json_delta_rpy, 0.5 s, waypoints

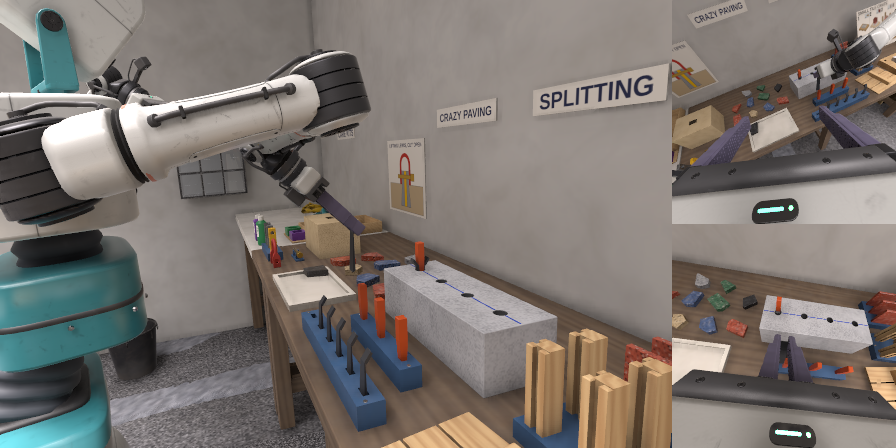R 546 -70 234, 67 -20 -71, -28 -96 0, 13. L 348 256 433, 69 -42 -59, -55 -83 -5, 128. Base. Camera 71 -738 399, 53 83 -19, 83 -55 -7

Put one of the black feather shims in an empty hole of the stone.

{"right": {"position": {"x": 146.8, "y": -111.6, "z": -19.9}, "rotation": {"roll": 0.4, "pitch": -0.2, "yaw": 0.1}, "grip": 0.07}, "left": {"position": {"x": 0.0, "y": 0.1, "z": -0.1}}}
